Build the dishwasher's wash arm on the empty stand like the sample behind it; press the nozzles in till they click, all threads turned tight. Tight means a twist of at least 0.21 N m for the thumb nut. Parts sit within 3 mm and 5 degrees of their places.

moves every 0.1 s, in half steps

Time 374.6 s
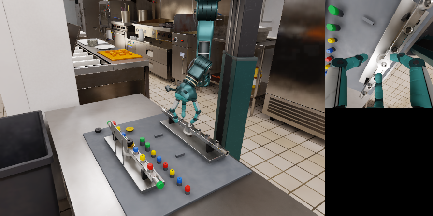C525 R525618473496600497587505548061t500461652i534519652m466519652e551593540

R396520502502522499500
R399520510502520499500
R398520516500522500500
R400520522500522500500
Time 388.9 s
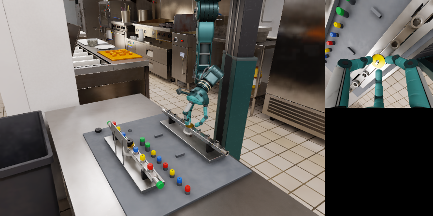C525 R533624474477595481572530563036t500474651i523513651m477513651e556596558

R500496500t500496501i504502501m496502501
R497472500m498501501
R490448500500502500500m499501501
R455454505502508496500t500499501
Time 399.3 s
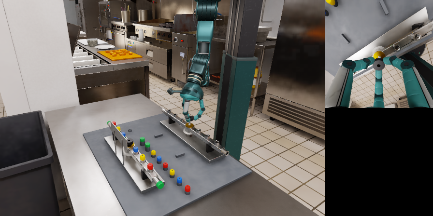C525 R531617473500600500552500585024t500479652i517510652m482510652e552594543

Ri488491493m511491494
Ri488491494m511491494
R500508503503498500500i488491494m511491494
R500516503i488491494m511491494
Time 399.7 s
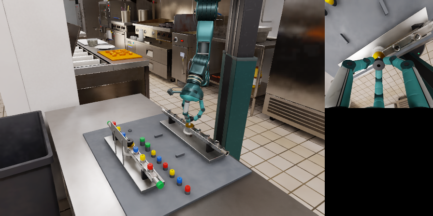C525 R531618473500600501552500585024t500479652i517510652m482510652e552594543

R500518503i488491493m511491494
R498516501i488490493m511491494
R500514500i488490493m511491494
R500510500500506500500i488490494m511491495
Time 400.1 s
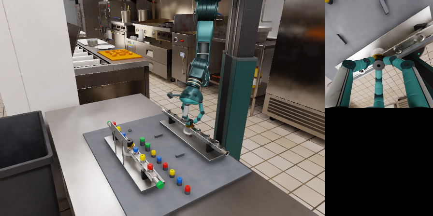C525 R531622473500600501552499585024t500480652i517510652m482510651e552594545

R501504502500530500500i488490494m511491495
R503502500500554500500t500509496i488490493m511490494
R502504499500566500500i488490493m510490494
R503502500500570500500i488490493m510490494
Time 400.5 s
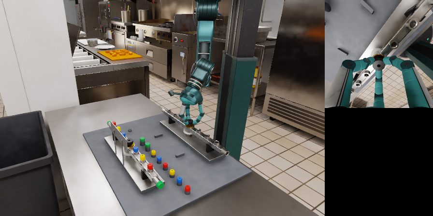C525 R531622473500600500581500558024t500479652i517510652m483510652e553594542

R503502500502570499500i488490493m510490494
R502502499502566499500t500510496i488490493m510491494
R502502499501542502500i488490493m510490494
Ri488490493m510490494
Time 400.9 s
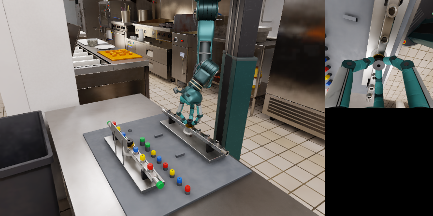C525 R531622473500600500597500525024t500479652i517510652m483510652e554592537

Ri488490493m510490494
Ri488490493m510490494
Rt500507497i491492495m507493496
Rt500502499i497497499m503497499
Rt500499500i501500500m499500500
Rt500499500
Rt500498500i501501500m498501500
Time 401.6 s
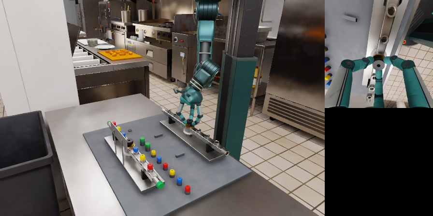C525 R531622473500600501597500524027t500477652i519511652m481511652e554592536

Rt500498500i502501500m498501500
Rt500497500i503502500m497502500
hold
Rt500498500i503501500m498501500
Rm498501500
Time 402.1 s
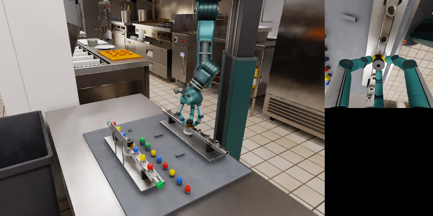C525 R531622473500600501597500524034t500474652i522513652m478513652e554592536

R498500501500494500500
R500500500500456500500t500499500
R501500502499416498500
R500500503499398498500
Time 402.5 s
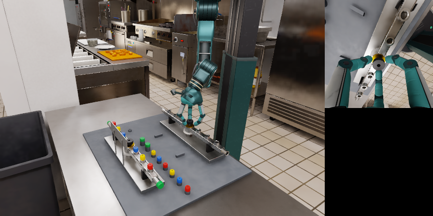C525 R532622473500600501584499554037t500473652i523513652m477513652e553594541

R498500501497402500500
R499498498497438502500
hold
hold
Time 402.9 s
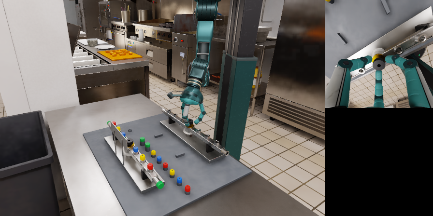C525 R531622473499600500550501586037t500473652i523513652m477513652e553595546

hold
R488502521
R480502534
R477500509
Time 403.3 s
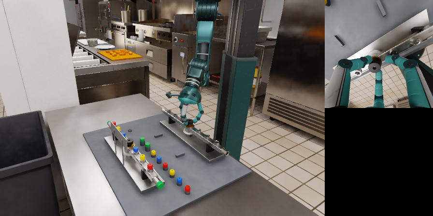C525 R529622477499600500551501586037t500473652i523513652m477513652e553595549

R481498474
R495500455
R510500451500500500500m505497499
R526500471m508496498
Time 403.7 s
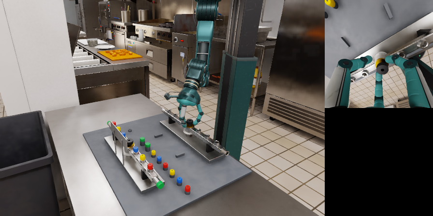C525 R528622470500600500550500586039t500473652i523513652m474515653e551594542

R539500497m504498499
R544500520m501500500
R539500534
R514500537i492495498
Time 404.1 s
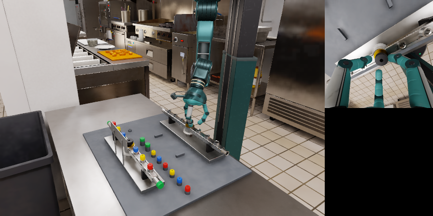C525 R536622473500600500550500587039t500473652i526515653m477513652e553595546

R483502534i496498499
R461502525t500501500i499500500
R452504519t500506499
R462502498t500508498
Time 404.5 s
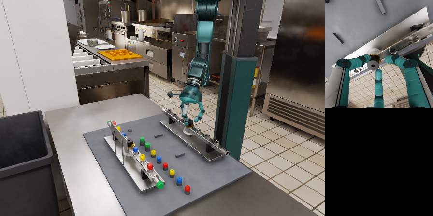C525 R530622477500600500550500587039t500470653i523513652m477513652e553595549

R478498469t500505499
R496500453t500501500
R510500449t500499500
R525500470m507496498
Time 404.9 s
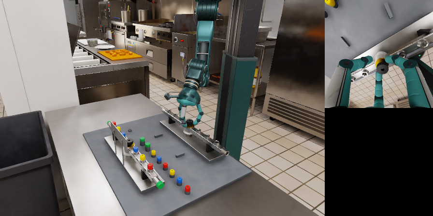C525 R528622471500600500550500587040t500474652i523513652m472516653e551594542

R539500499t500499500m503498499
R543500523m501500500
R539500534
R513500535i492495497
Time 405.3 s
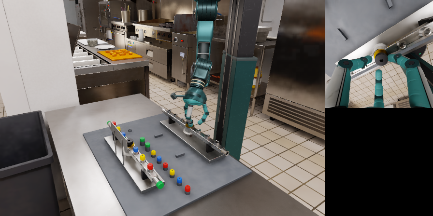C525 R536622473500600500550500586040t500473652i526515653m477513652e553595546

R483502534i496498499
R462502527i499500500
R452504519t500506499
R462502498t500508498
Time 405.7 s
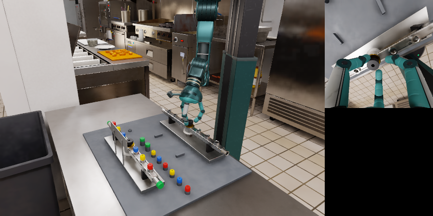C525 R530622477500600500550500587039t500470653i523513652m477514652e553595549

R478498469t500505499
R496500453t500501500
R510500449t500499500
R526502471m507496498
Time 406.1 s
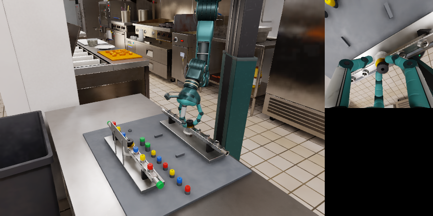C525 R529622469500600500550500586038t500474652i523513652m474515653e551594542

R539500499t500499500m503498499
R543500523m501500500
R539500534
R513500535i492495498
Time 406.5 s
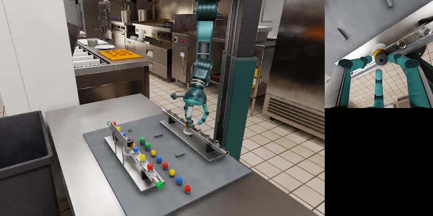C525 R536622473500600500550500586039t500473652i526515653m477513652e553595546

R483502534i497498499
R461502528
R452504519t500506499i501500500
R460502496t500509498
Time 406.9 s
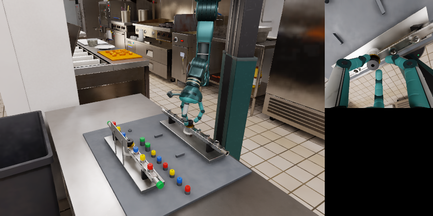C525 R530622477500600500550500587039t500469653i523513652m477513652e553595550

R478498469
R496500453t500501500
R510500449t500499500
R525500473t500498500m507496498
